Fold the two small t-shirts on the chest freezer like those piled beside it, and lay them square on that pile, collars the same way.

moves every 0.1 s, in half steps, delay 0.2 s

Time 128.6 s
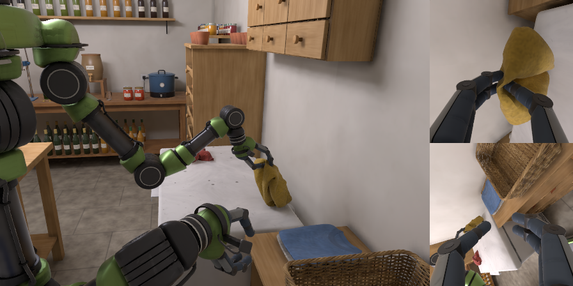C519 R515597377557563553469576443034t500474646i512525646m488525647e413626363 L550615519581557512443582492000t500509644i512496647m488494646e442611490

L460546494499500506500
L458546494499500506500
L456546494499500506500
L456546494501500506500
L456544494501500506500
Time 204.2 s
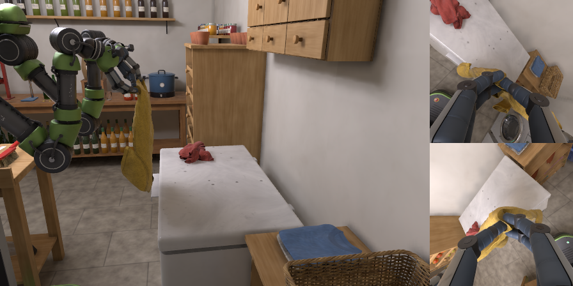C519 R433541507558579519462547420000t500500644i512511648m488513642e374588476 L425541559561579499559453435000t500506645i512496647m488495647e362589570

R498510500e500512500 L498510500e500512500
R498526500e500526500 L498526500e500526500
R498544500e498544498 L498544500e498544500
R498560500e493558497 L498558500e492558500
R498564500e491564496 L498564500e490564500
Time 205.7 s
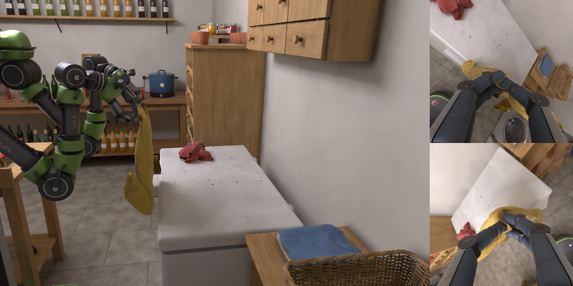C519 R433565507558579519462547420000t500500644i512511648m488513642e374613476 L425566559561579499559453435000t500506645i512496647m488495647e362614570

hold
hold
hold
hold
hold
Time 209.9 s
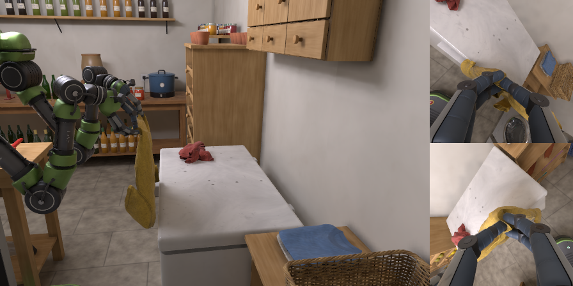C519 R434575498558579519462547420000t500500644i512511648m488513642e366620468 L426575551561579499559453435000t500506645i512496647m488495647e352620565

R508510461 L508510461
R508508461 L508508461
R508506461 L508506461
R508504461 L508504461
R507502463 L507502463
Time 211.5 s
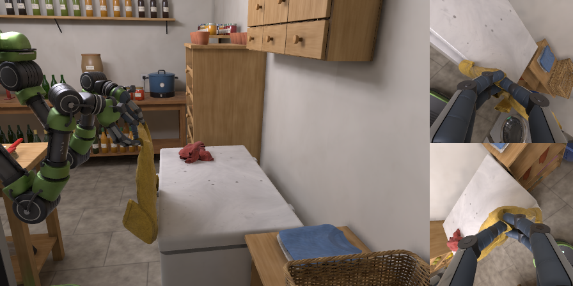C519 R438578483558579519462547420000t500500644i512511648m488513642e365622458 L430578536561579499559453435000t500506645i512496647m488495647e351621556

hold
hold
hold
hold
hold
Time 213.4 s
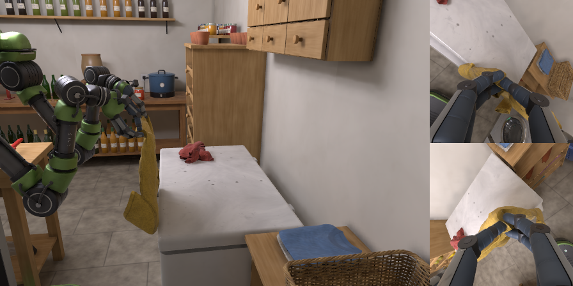C519 R440573492558579519462547420000t500500644i512511648m488513642e372617464 L432573544561579499559453435000t500506645i512496647m488495647e357617561

R535502551 L535500551
R543504553 L543504553
R549508550 L549506552
R556510545 L556510547
R560510538 L560512540
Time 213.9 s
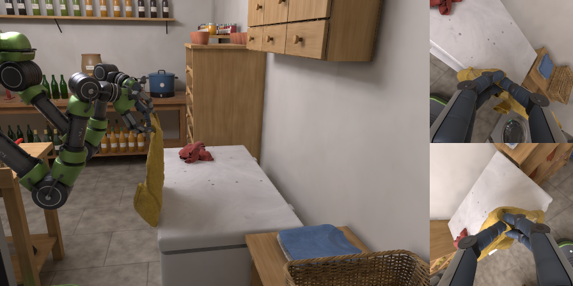C519 R446573501558579519462547420000t500500644i512511648m488513642e373616469 L438572553561579499559453435000t500506645i512496647m488495647e360616566

R563512530 L563512530
R565514523 L565514523
R568516517500498500500 L568516517502500500500
R569518513 L570520515
R569522511 L571520514500500500500
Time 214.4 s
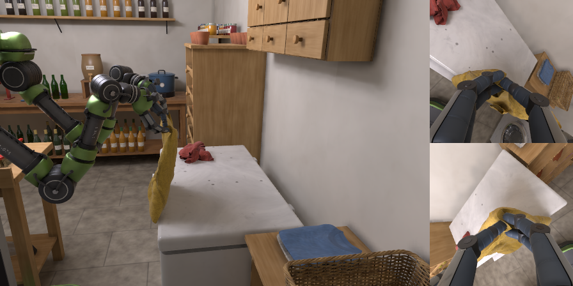C519 R459575509558579519462547420000t500500644i512511648m488513642e376613473 L451575561561579498560453435000t500506645i512496647m488495647e363613571

R569524511500500500500 L569524511
R567526511 L567526511500500500500
R566526508 L563526510
R562526508500500500500 L561528510500500502500
R558528507 L557528509
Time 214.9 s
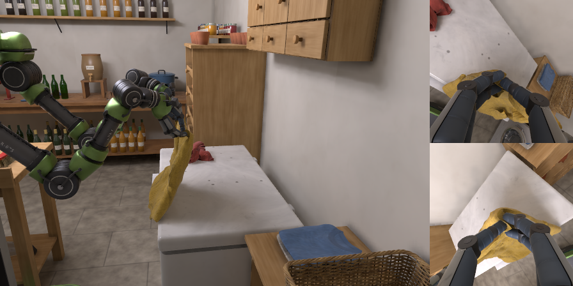C519 R475581512557580519462546420000t500500644i512511648m488513642e381609473 L467581565560580499560454435000t500506645i512496647m488495647e367609572

R551530508500500502500 L553528508
R549530507 L549530507
R546528507 L546530507500500500500
R542530506 L542528506
R538528505 L538528505
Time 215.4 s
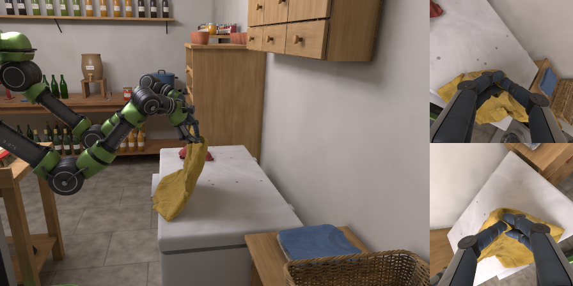C519 R487587514556581519462545420000t500500644i512511648m488513642e384605473 L479587566559581498560454435000t500506646i512496647m488495647e370606573

R534526504500500500500 L534526504
R530524504 L529524506500500500500
R526522503 L526520505
R516514503 L518514503
R508506502
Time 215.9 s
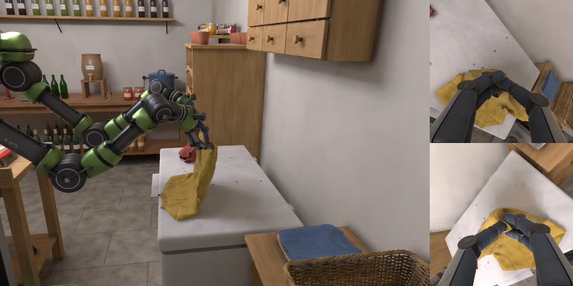C519 R495593515555581519461545420000t500500644i512511648m488513642e386603474 L487593568559581498561455435000t500506646i512496647m488495647e372604574

hold
hold
hold
hold
hold
hold
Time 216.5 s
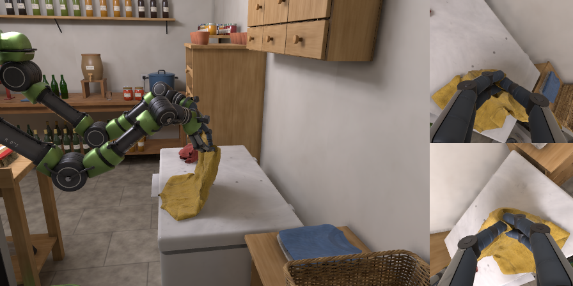C519 R497595515556581519461545420000t500500644i512511648m488513642e387603474 L489595568559581498561455435000t500506646i512496647m488495647e373604574

R496498497
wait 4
L496498499
R496498499 L494498499 B501500500
R492498498 L492498498 B502500500
R490498498 L493498497 B503501500
R489498496 L491498496 B504501500
R486498497 L487498495 B505501500
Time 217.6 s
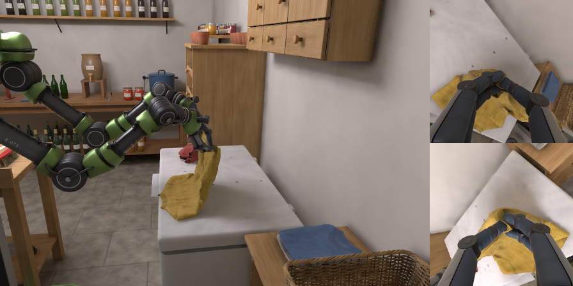C519 R497595515556581519461545420000t500500644i512511648m488513642e387603473 L489594568559581498561455435000t500506646i512496647m488495647e373604574

R485498495 L484498497 B506500500
R483498495 L483498495 B507501500
R481498492 L481498492 B507501500
R479498494 L477498492 B508501500
R475498493 L475498493 B509501501
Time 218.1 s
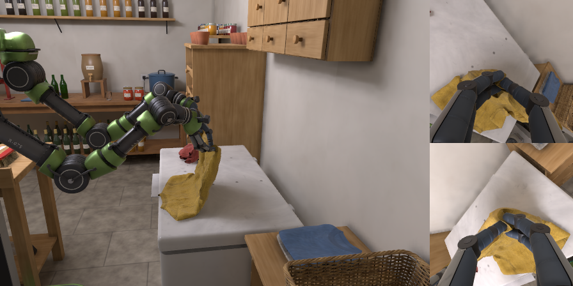C519 R497594515556581519462545420000t500500644i512511648m488513642e389605474 L489594568559581498561455435000t500506646i512496647m488495647e375606574

R473498493 L473498493 B510501501
R473500493500502502500 L473500493 B510502500
R471498490 L471498490 B511502500
R469498490 L469498490 B512502500
R465498489 L467498490 B513501500
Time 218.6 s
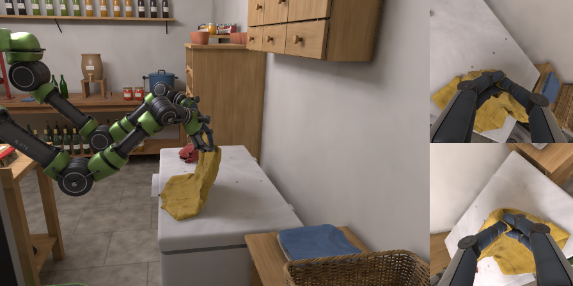C519 R497595515555581519461545420000t500500644i512511648m488513642e391607475 L490595568559581498561455435000t500506646i512496647m488495647e376608575

R465500489 L465500489 B513502500
R463498489 L463500489 B514502501
R461498489 L463496489 B514502501
R461498489 L461498489 B515502500
R460498486 L459498488500500502500 B515502500
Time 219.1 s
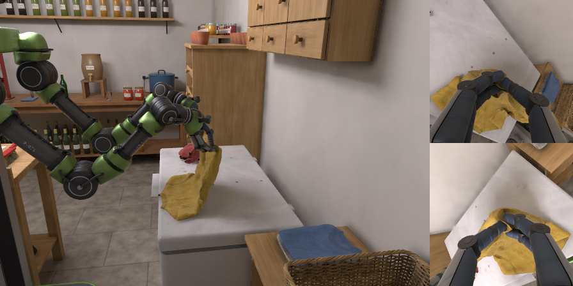C519 R498594515555581519461545420000t500500644i512511648m488513642e394612476 L490594568559581499561455435000t500506646i512496647m488495647e380612576

R460498486 L459498488 B516502500
R458498488 L459498488 B516502501
R458500488 L458498486 B516502500
R458498488 L456498485 B516502500
R456498485 L454498485 B517502500
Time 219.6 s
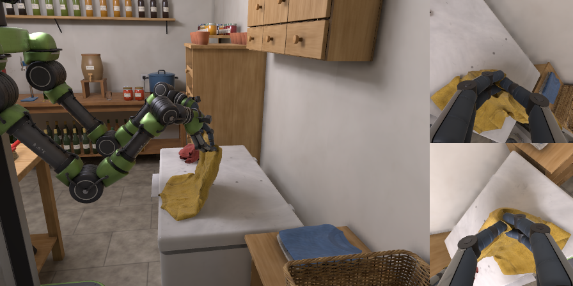C519 R498594515555581519461545420000t500500644i512511648m488513642e397615477 L490594568558581499561455435000t500506646i512496647m488495647e383615577

R454498485 L456498487 B517503501
R456498485 L456500487 B517503501
R456500487 L456500487 B517502500
R454498487 L454500487 B517502500
R454498485 L456498485 B517502501
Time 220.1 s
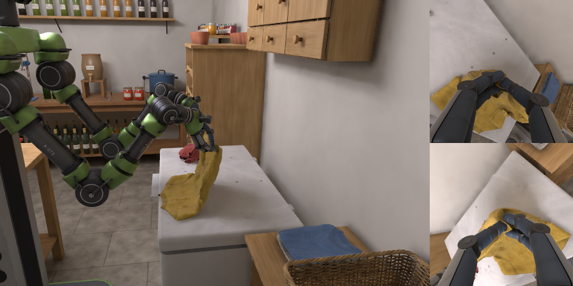C519 R498594515555581519461545420000t500500644i512511648m488513642e402619478 L490594568558581498561455435000t500506646i512496647m488495647e387619578

R454498485 L456498485500502500500 B517502501
R454498487 L456498487 B517502500
R456500487 L456498485 B517503500
R456498487 L456498487 B517503500
R456500487 L458498488 B517502500
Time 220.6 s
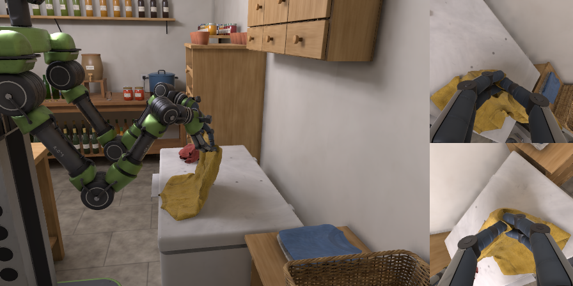C519 R498594515555581519461545420000t500500644i512511648m488513642e405622479 L491594568558581498561455435000t500506646i512496647m488495647e390622579

R458498488 L458498488 B516502501
R458500486 L458500486 B516502501
R459498488 L458498486 B515502500
R459498488 L459498488 B515502500
R461498489 L461500489 B514502500
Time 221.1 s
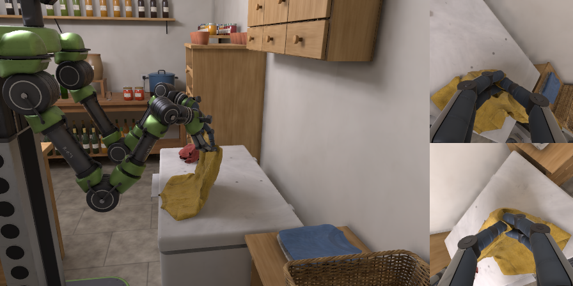C519 R499594515555581519461545420000t500500644i512511648m488513642e408625480 L491594568558581498561455435000t500506646i512496647m488495647e394625581

R461498489 L463498491 B514502500
R463498489 L465500489 B513502501
R465498489500502500500 L465498489 B513502501
R467498490 L467498490 B512502500
R469500490 L467498490 B512501500
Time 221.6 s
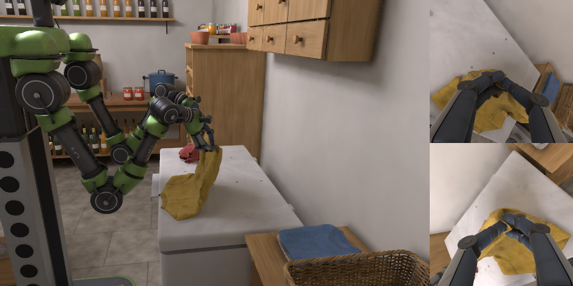C519 R499594515555581519461545420000t500500644i512511648m488513642e412627481 L491594568558581498561455435000t500506646i512496647m488495647e397627582

R471500492 L469500492 B511501500
R471498492 L473498493 B510501500
R473498493 L475498493 B509502500
R475498493 L475498493 B508501501
R479498494 L477500494 B507501500
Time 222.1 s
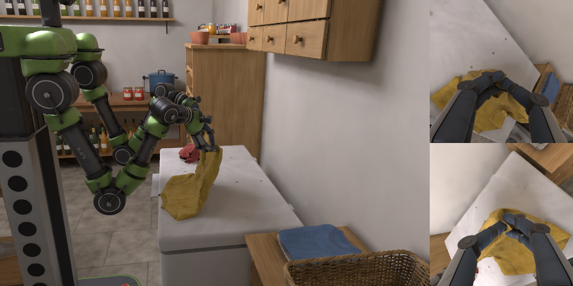C519 R499594515555581519461545420000t500500644i512511648m488513642e413629482 L491594568558581498561455435000t500506646i512496647m488495647e399628583

R481498494 L481498494 B507501500
R483498495 L483498495 B506501500
R484500497 L486498497 B505501500
R486500497 L486500497 B504500500
R486498497 L488498498 B503500500
